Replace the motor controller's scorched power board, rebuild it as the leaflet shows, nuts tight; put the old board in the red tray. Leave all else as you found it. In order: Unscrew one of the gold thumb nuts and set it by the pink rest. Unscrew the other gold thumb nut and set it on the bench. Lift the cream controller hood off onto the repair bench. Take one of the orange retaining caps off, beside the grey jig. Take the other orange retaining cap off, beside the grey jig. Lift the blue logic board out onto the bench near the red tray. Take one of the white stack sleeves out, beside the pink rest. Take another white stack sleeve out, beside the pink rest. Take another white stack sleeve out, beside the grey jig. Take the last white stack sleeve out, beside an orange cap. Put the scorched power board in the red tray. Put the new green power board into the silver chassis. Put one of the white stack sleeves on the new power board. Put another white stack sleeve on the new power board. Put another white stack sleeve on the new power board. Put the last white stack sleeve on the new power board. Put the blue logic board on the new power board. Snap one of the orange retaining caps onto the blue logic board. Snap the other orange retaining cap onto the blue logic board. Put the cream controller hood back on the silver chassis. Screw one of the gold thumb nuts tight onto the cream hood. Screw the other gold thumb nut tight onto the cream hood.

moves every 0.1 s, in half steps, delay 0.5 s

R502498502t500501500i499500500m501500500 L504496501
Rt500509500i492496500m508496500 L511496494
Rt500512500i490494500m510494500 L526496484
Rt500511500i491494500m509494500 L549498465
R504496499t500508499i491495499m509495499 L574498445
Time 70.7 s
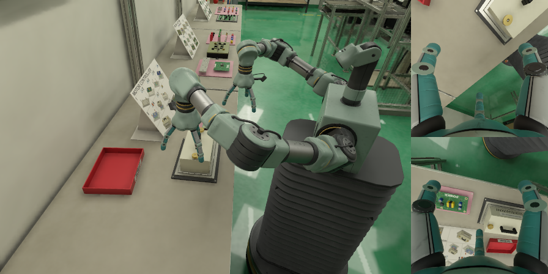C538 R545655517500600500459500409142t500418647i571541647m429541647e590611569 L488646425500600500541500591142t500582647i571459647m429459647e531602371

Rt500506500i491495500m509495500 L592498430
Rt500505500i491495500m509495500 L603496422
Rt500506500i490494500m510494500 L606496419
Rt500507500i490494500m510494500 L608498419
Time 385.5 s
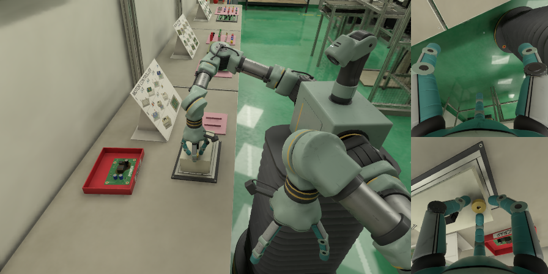C538 R493681453500600500414500449038t500473646i523514647m477514647e518600516 L546630329500600500495500600142t500582647i571459647m429459647e596601290

R502498502t500518492i481489488m518490489
Rt500516493i484491490m515491491
R502496502500524502500t500517492i482489489m517490490
R502496502500566500500
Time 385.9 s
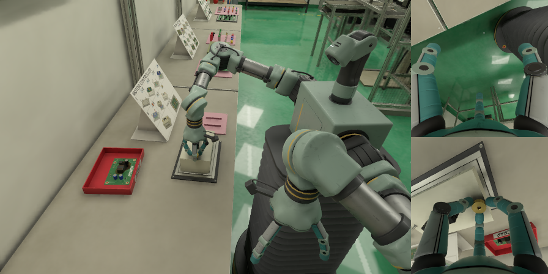C538 R493681453500600500414500449026t500478647i518510647m482510647e518600516 L546630329500600500495500600142t500582647i571459647m429459647e596601290

R502496502500606500500t500519491i479488487m519488488
R502496502498628500500t500517492i482490489m516489490
R502496502500636500500t500519491i479489487m519488488
R500496502500636500500t500517491i480489488m518489489
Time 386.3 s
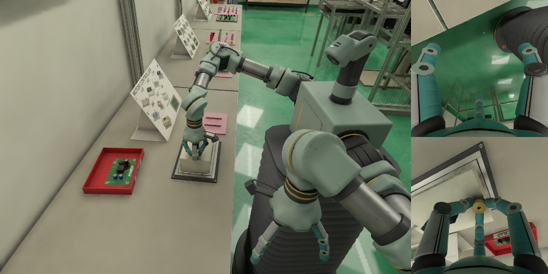C538 R493681453500600500414500449021t500480646i515509646m485509645e518600516 L546630329500600500495500600142t500582647i571459647m429459647e596601290

R500496500500638500500t500520490i478488486m520487487
R500496500498638500500t500522488i476486483m523485484
R500496500498638502500i475485483m524485483
R500496502498636500500e497528507
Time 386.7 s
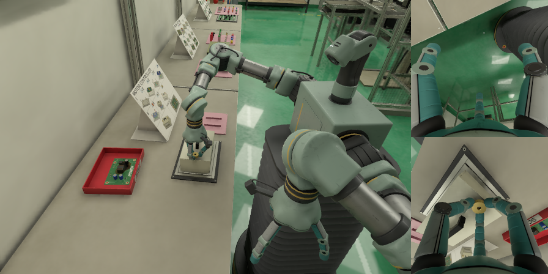C538 R493681454500600500400500495020t500481646i516509646m485509645e518601516 L546630329500600500495500600142t500582647i571459647m429459647e596601290

R500494502500636500500
R500494500500638500500
R500494500500638500500
R500494502500638500500
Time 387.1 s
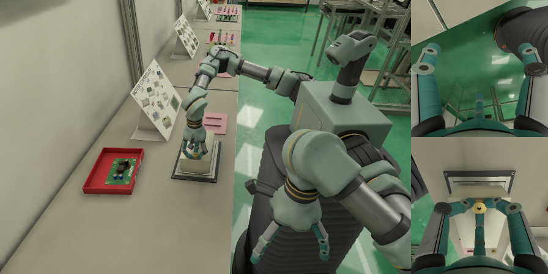C538 R493681454500600500427500568020t500481646i515509645m485509645e518604517 L546630329500600500495500600142t500582647i571459647m429459647e596601290

R502494502500636500500
R500494502500636500500
R500494502500638500500
R500494502500638500500t500522488i474486483m524484483
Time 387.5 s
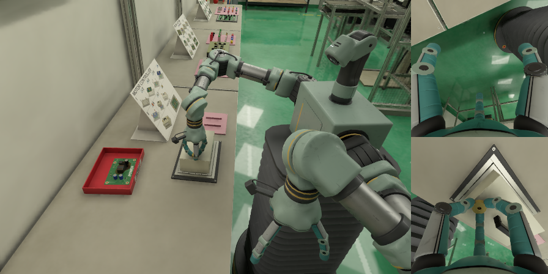C538 R493681454500600500498500600020t500482646i515509645m485510645e518609519 L546630329500600500495500600142t500582647i571459647m429459647e596601289

R500494502500638500500
R502494502500638500500
R502494502500638500500
R503494504500636500500
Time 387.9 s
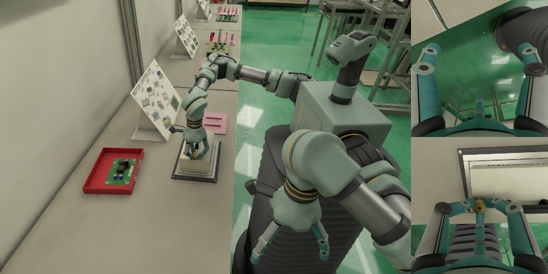C538 R493681453500600500570500572020t500482646i515509646m485510645e517612519 L546630329500600500495500600142t500582647i571459647m429459647e596601289

R503494504500636500500
R503494504500636500500
R502494502500638500500
R502494502500638500500e499540496
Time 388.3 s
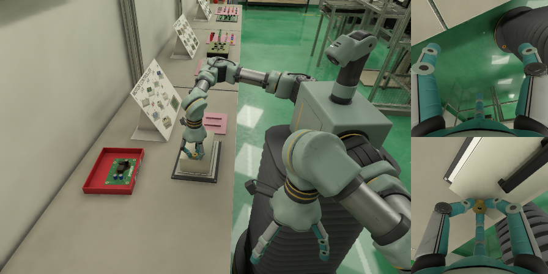C538 R493681453500600500600500500020t500482646i515510646m485510645e517617520 L546630329500600500495500600142t500582647i571459647m429459647e596601289

R502494502500638500500
R502494502500636500500
R502494502500612500500
R502494502500570500500
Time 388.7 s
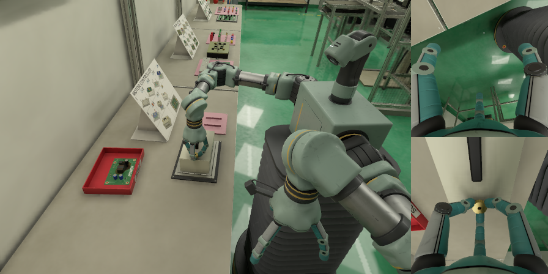C538 R493681453500600500570500428020t500482646i515510646m485510645e517622520 L545630329500600500495500600142t500582647i571459647m429459647e596601289

Rt500519490i476487485m521485486
Rt500515492i481490489m516488490
hold
hold
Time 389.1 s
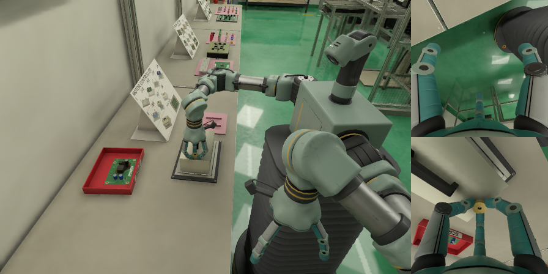C538 R493681453500600500497500400020t500482646i515510646m485510645e517629519 L546630329500600500495500600142t500582647i571459647m429459647e596601289

hold
hold
R502492502
hold
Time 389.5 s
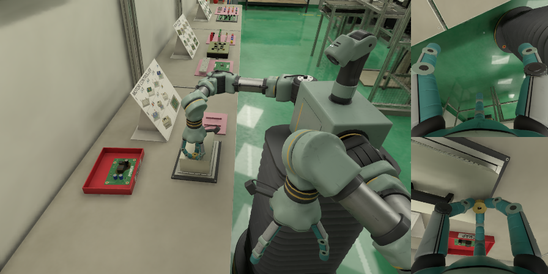C538 R493681453500600500467500406020t500482646i515510646m485510645e517631519 L546630329500600500495500600142t500582647i571459647m429459647e596601289

hold
Rt500508496i490495495m509494495
R504492501t500501500i499500500m501500500
R504492501500498502500t500499500i501501500m499501500
R504494501500490500500t500498500i502501500m498501500
R503496504500454500500t500497499i503502499m497501499
R503498504500412500500t500495500i505503500m495502500
R503498504500380500500t500495500i505502500m495502500
R502500502500368500500
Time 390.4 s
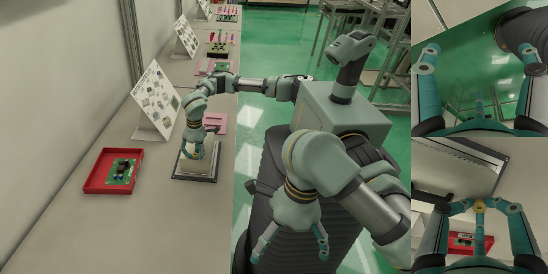C538 R493681453500600500467500406023t500480647i516511647m484511646e517631519 L546630329500600500495500600142t500582647i571459647m429459647e596601289

R502498502500366500500i502500500
R502498502500364500500
R502498502500364500500
R502498502500364500500
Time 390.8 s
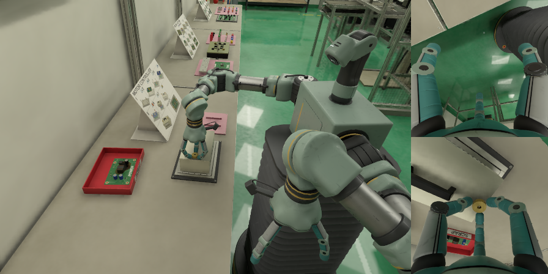C538 R493680453500600500497500400032t500476646i520513646m480512646e517629519 L546630329500600500495500600142t500582647i571459647m429459647e596601289

R500498502500364500500
R501496504500364500500
R503496504500364500500
R502498502500364500500
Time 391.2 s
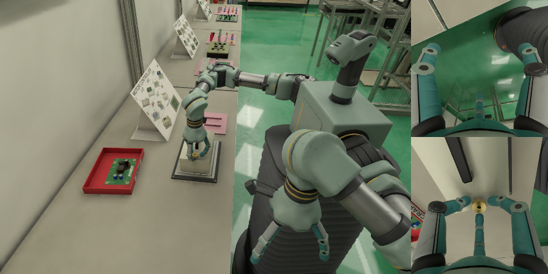C538 R493680453500600500569500427037t500473646i523513646m477513646e517623520 L546630329500600500495500600142t500582647i571459647m429459647e596601289

R502498502498364500500
R502498502498364500500
R502496502500364500500
R503498504500364502500
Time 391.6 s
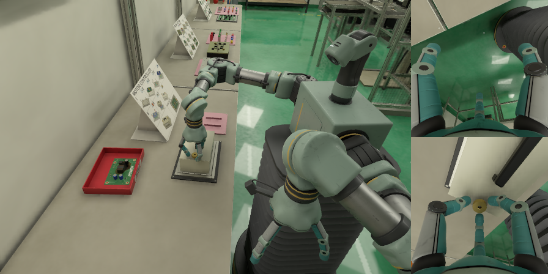C538 R493681453500600500600500498037t500473646i523513646m477513646e517617519 L546630329500600500495500600142t500582647i571459647m429459647e596601289

R502498502500364502500
R502498502500364500500
R502496502500364500500
R502498502500364500500
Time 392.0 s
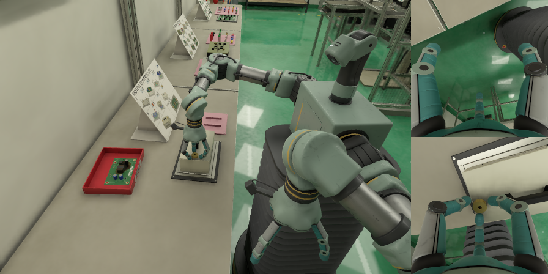C538 R493681453500600500572500570037t500473646i523513646m477513646e517612519 L546630329500600500495500600142t500582647i571459647m429459647e596601289

R502496502500364500500
R503498504500364500500
R502496502500364500500
R501498504500364500500
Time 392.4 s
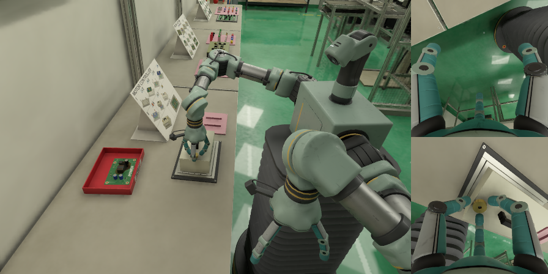C538 R493681453500600500500500600037t500473646i523513646m477513646e518608518 L546630329500600500495500600142t500582647i571459647m429459647e596601289

R502498502500364500500
R502498502500364500500
R502496502500364500500
R502498502500370500500
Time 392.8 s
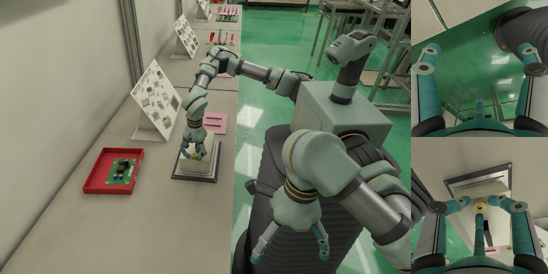C538 R493680453500600500429500571037t500473646i523513646m477513646e518604517 L546630329500600500495500600142t500582647i571459647m429459647e596601289

R502498502500408500500
R502498502500450500500
hold
hold
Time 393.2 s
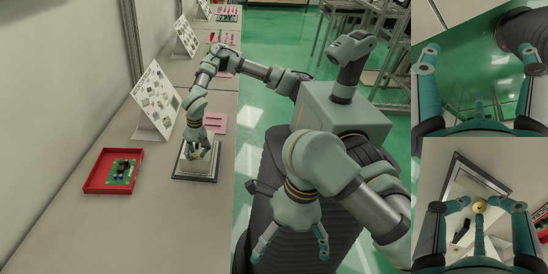C538 R493680453500600500400500499037t500473646i523513646m477513646e518601517 L546630329500600500495500600142t500582647i571459647m429459647e596601289

hold
hold
hold
R502500502
